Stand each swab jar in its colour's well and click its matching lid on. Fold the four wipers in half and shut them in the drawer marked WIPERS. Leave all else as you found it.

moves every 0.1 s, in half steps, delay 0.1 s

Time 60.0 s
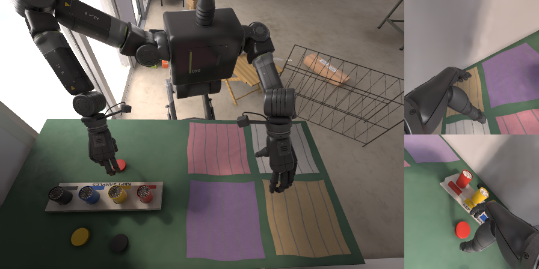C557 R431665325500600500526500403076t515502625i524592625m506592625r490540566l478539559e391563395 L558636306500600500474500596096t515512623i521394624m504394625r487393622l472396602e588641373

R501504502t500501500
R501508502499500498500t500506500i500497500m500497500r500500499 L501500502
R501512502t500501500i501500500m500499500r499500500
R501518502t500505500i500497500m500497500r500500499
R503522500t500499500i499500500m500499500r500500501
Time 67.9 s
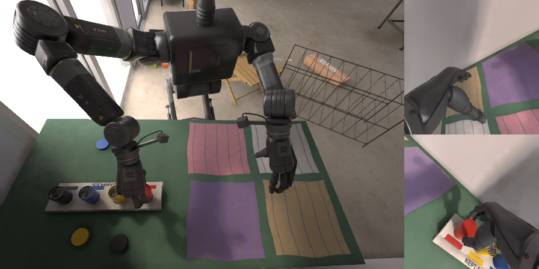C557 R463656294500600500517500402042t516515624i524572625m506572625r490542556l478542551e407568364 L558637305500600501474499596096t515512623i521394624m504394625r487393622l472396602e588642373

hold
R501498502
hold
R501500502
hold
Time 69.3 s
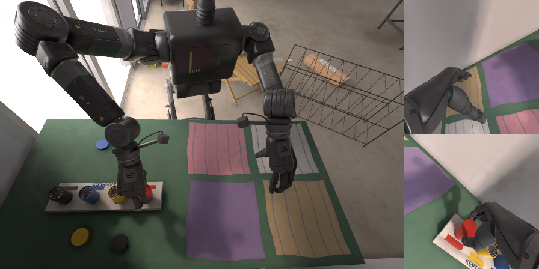C557 R463657294500600499517499402041t516515624i523571625m506572625r490543556l478542551e408568363 L558637305500600501474499596096t515512623i521394624m504394625r487393622l472396602e588642373

Rt502535491i498483496m500485495
R500510503t503541487i498480494m500481493
Rt503543486i498479494
R498512504
R498514504
R498518504
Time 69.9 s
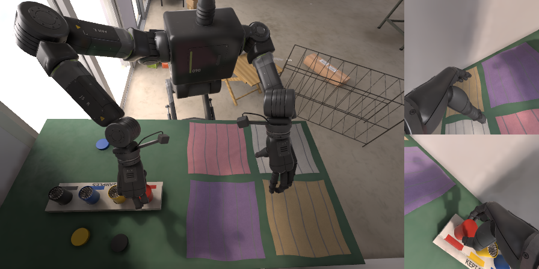C557 R463657294500600499517499402041t515515624i523571625m506572624r490543556l478542551e408569363 L558637305500600500474499596096t515512623i521394624m504394625r487393622l472396602e588642373

hold
R500518503
hold
hold
R498518504
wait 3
R498516504
R498512504
R498510504
R500504503
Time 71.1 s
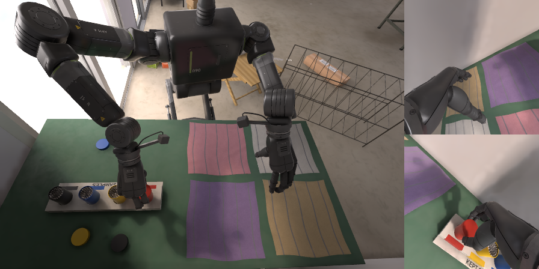C557 R463657294500600499517499401041t515515624i523570625m506571624r490543556l478542551e408569363 L558637306500600500474499596096t515512623i521394624m504394625r487393622l472396602e588642373

R501498504
R501494504
R501490504
R501486504t503540487i498481494m499482493r500500499
R501484504t502531492i499485496m499486495l500500499
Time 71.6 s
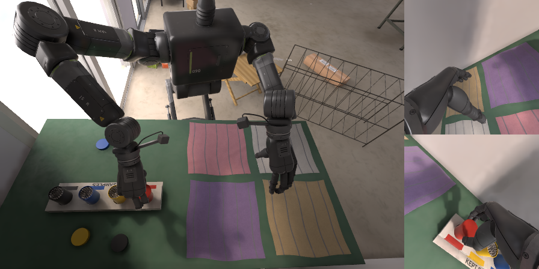C557 R463657294500600500517500401041t515516624i523571625m506572625r490543556l478542551e407568363 L558637305500600501474499596096t515512623i521394624m504394625r487393622l472396602e588642373

hold
R501494502
hold
R501496502
hold
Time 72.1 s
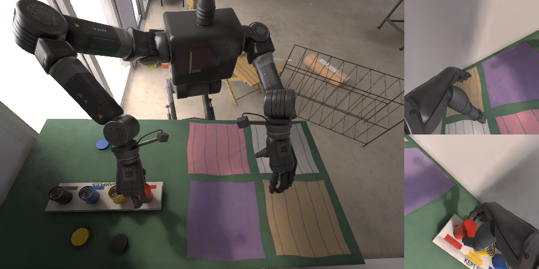C557 R463655294500600500517500402041t515516624i524571625m505572625r490543555l478542550e407567364 L558637305500600501474499596096t515512623i521394624m504394625r487393622l472396602e588641373

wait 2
R501496502
R501494502
R502490503
R502486503
R502484503
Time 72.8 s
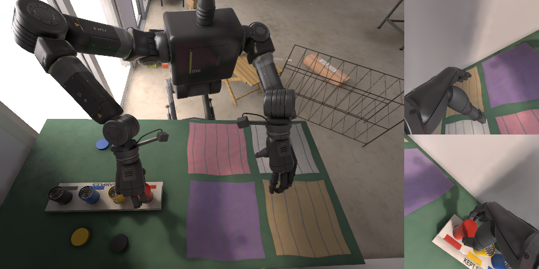C557 R463654294500600499517500402041t515516624i524571625m505572625r490543555l478542550e407567364 L558637305500600501474499596096t515512623i521394624m504394625r487393622l472396602e588642373

R501486502
R501490502
R501492502
hold
hold
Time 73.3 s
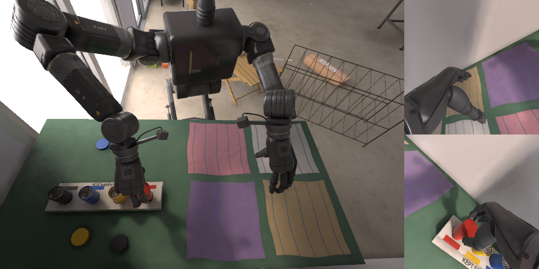C557 R463652294500600500517500401041t515516624i524571625m505572625r490543555l478542550e407566365 L558637305500600501474499596096t515512623i521394624m504394625r487393622l472396602e588642373

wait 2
R502498503
R504500502
R504502502
R503506500
R501508502
R502510503
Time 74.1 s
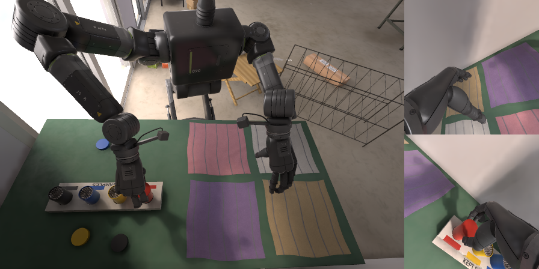C557 R463653294500600500517500402041t515516624i524571625m505572625r490543555l478542550e407566365 L558637305500600501474499596096t515512623i521394624m504394625r487393622l472396602e588642373

R502510503
R502512503
R501510502
R501508502
R501504502t503531492i497485496m501485495
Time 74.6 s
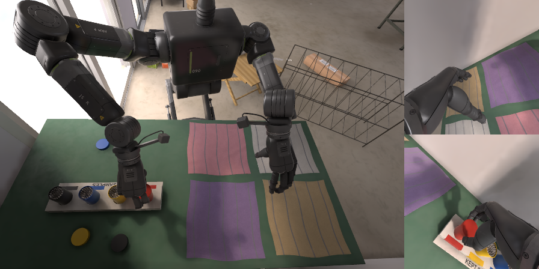C557 R463656294500600500517500402041t515516624i524571625m505572625r490543555l478542550e408568363 L558637305500600501474499596096t515512623i521394624m504394625r487393622l472396602e588642373

R501502502
hold
hold
R501498504
hold
hold
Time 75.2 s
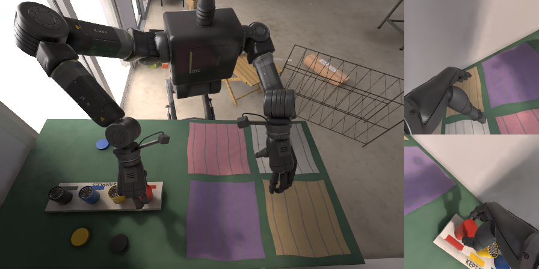C557 R463657294500600499517499402041t516515624i523571625m507572625r490543555l478542550e408568363 L558637305500600501474499596096t515512623i521394624m504394625r487393622l472396602e588642373

R501498502
Rt501516498i499492499m500493498
Rt500501500i500499500m500499500
Rt500499500i500501500m500501500
Rt500499500i500502500m500502500
Rt500499500i500502500m500502500
Rt500499500i500503500m500503500
Rt500495499i500508500m500508500r500499504l501498503
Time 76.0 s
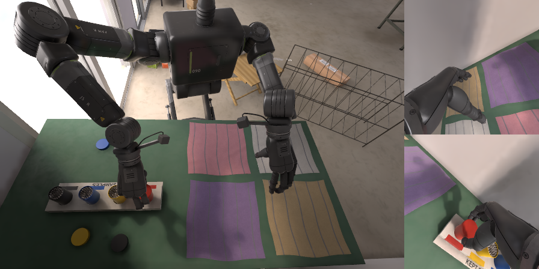C557 R463657294500600500517500402047t516512625i523573625m507574625r490543555l478542550e408568363 L558637305500600501474499596096t515512623i521394624m504394625r487393622l472396602e588642373

Rt500491500i500513500m500513500l500499503
Ri500512500m500512500r500498507l501498505
Rt500496500r500499504l500499503
Rl501498503
Rt500501500r500500502l501499503
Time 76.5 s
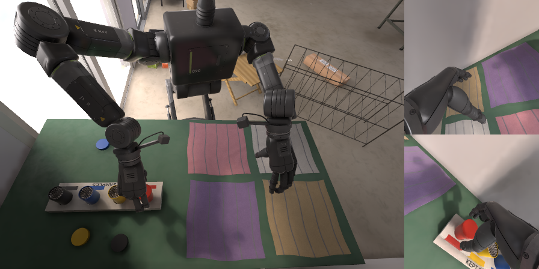C557 R463657294500600500517500402070t516503624i523588626m507589625r490541562l478540555e408568363 L558637305500600501474499596096t515512623i521394624m504394625r487393622l472396602e588642373

hold
Rr500500502
Rr500500502l500500501
hold
Rl500501501
hold
R501492502
R501482502
R502468503
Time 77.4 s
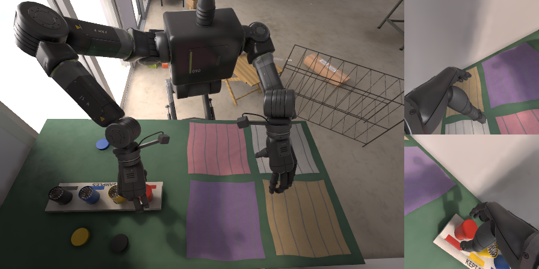C557 R463656294500600500517500402070t515504624i523589626m507589625r490541566l478539559e408568363 L558637305500600501474499596096t515512623i521394624m504394625r487393622l472396602e588642373

R501454502
R495444489
R487440472500504500500
R476456449500506500500
R466478428500508500500
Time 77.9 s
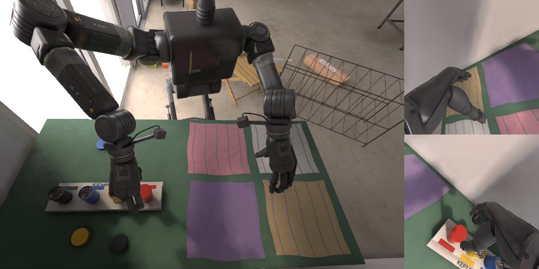C557 R462645290500600500516500401070t515504624i523589626m507589625r490541566l478539559e408564366 L558637305500600500474499596096t515512623i521394624m504394625r487393622l472396602e588642373

R458496417500510500500
R460498416500510500500
R461496417498510501500
R463500421498510501500
R466522431498510501500
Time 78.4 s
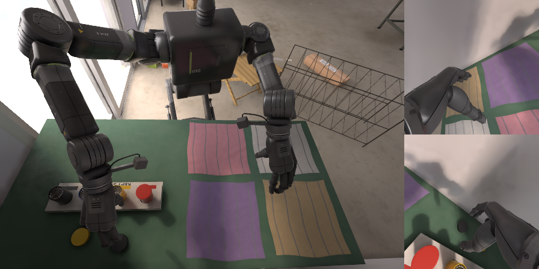C557 R451644269500600500508500400070t515504624i523589626m507589625r490541566l478539559e411569359 L557637305500600501474499596096t515512623i521394624m504394625r487393622l472396602e588642373

R473546445
R485570469497504500500
R495584489
R500586500
R502580503500500500500
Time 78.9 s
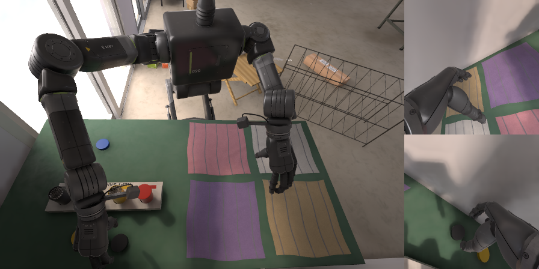C557 R447659259500600500503500400070t515504624i523589626m507589625r490541566l478539559e416579351 L558637305500600501474499596096t515512623i521394624m504394625r487393622l472396602e588642373

R502566503
R501552504
R500534503
R501520502
R501506502
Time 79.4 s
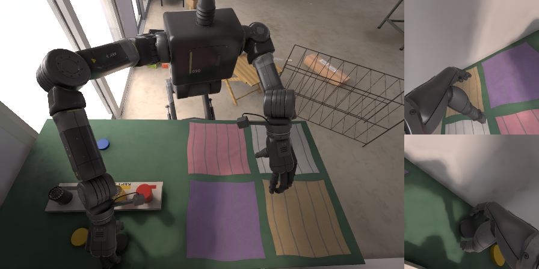C557 R447673259500600500503500400070t515504624i523589626m507589625r490541566l478539559e419585346 L558637305500600501474499596096t515512623i521394624m504394625r487393622l472396602e588642373

hold
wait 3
R502498503t500505500i500496500m500495500
hold
Rt499505500i500496500m500495500
Rt499504500i500496500m500495500
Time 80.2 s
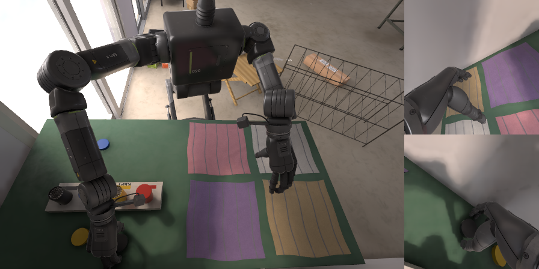C557 R447674259500600500504500400063t516508624i523586626m507586625r490541566l478539559e419586346 L558637305500600501474499596096t515512623i521394624m504394625r487393622l472396602e588642373

Rt500504500i500496500m500495500
Rt500504500i500495500m500495500
Rt500504500i500495500m500495500
Rt500504500i500495500m500495500
Rt500504500i500495500m500495500
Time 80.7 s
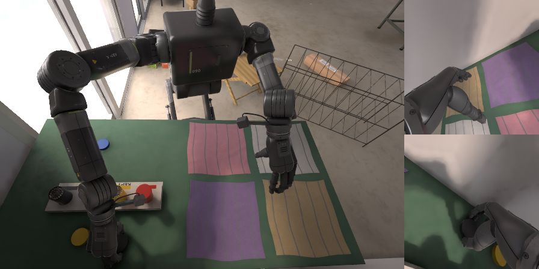C557 R447674259500600500504500400050t515514624i523579626m507578625r490541566l478539559e419586346 L558637305500600501474499596096t515512623i521394624m504394625r487393622l472396602e588642373

Rt500499500i501495500m499500500
Ri500495500m500501500
Rt501515498i500494499m500493498r500500499l500500499
Rt503532493i499488497m500486496r500500497l501500497
Rt504542487i498482495m499481494
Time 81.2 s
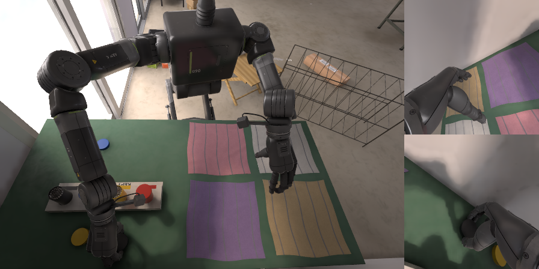C557 R447674259500600500504500400045t515515624i524573626m506575625r490541566l478539559e419586346 L558637305500600501474499596096t515512623i521394624m504394625r487393622l472396602e588642373

Rt503539487r500500497l501501497
Rt503539486i497479494m499479493r500500497
Rt503539487l500500498
Rt503532491i498483496m500482495r500500497l500500498
Rt502528493i499485497m500485496l500500498
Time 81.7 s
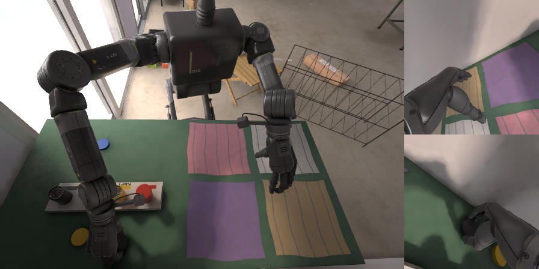C557 R447674259500600500504500400041t515518624i523573625m506574625r490540561l479540555e419586346 L558637305500600501474499596096t515512623i521394624m504394625r487393622l472396602e588642373

R501496502r500501497l500501498
R501490502l500501498
R501484502
R502472503r500501498l500501499
R501460504
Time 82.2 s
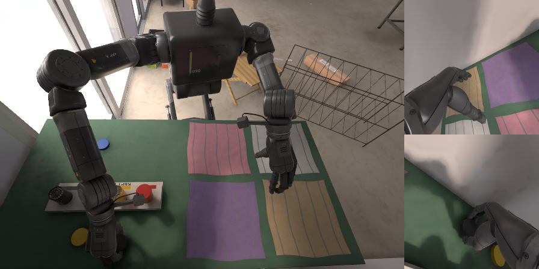C557 R447673259500600500503500400042t515517624i524573625m506574625r490541557l478541552e419585346 L558637305500600501474499596096t515512623i521394624m504394625r487393622l472396602e588642373

R501442504
R502430503
R502418503
R497412507
R482416516e478468531
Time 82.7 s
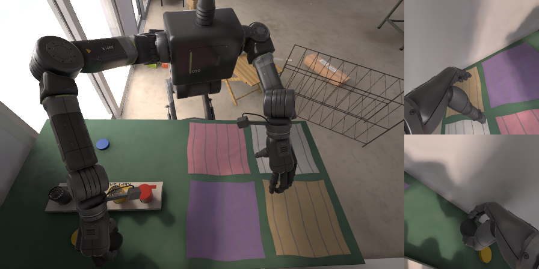C557 R447657259500600500504500400042t515517624i524573625m506574625r490542556l478542551e416580350 L558637305500600501474499596096t515512623i521394624m504394625r487393622l472396602e588642373

R461428528500498500500
R440452540
R427476549500498500500
R422494553
R422496553500498500500
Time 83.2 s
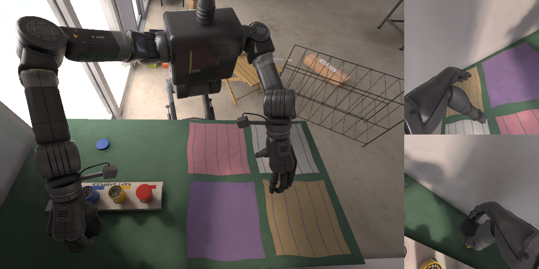C557 R434645267500600499505499400042t515517624i524573625m506574625r490542556l478542551e405575361 L557637305500600501474499596096t515512623i521394624m504394625r487393622l472396602e588641373

R421498554501496502500
R421496554
R422498553t502531492i497484496m500484495r499501500
R421498551500498500500t503534490i497482496m500482494
R421498554t503538488i497480495m500480493
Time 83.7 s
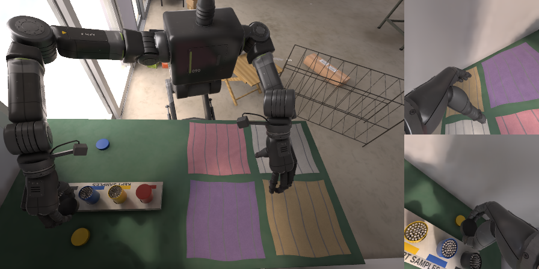C557 R414645280500600499507499400042t515517624i524573625m506574625r490543556l478542551e388583377 L558637305500600501474499596096t515512623i521394624m504394625r487393622l472396602e588641374

R422498553t503540486i498479494
R432500549501498502500
R445508540501496502500e481654526
R467520526e499628508
R483532514e505576504
